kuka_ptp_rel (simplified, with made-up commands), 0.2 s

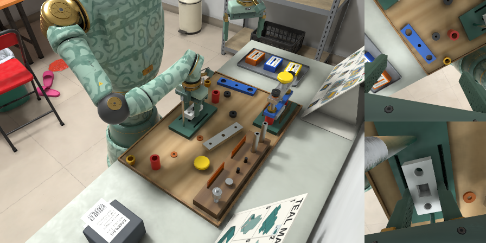R joints 62 17 -78 104 100 -120 32, 385 -28 63, 0 0 -100, 100 0 0, 35. L joints 82 43 -58 111 150 -150 82, 439 209 280, 1 0 -100, -71 -71 0, 110. Torso joints 356. Base. Camera 870 -676 822, -45 54 -71, 79 61 -4

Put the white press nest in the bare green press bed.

R: PTP_REL {A1 -1.84, A2 0.03, A3 0.23, A4 -0.82, A5 -2.80, A6 1.60, A7 -2.45}
R: GRIP(25.0)
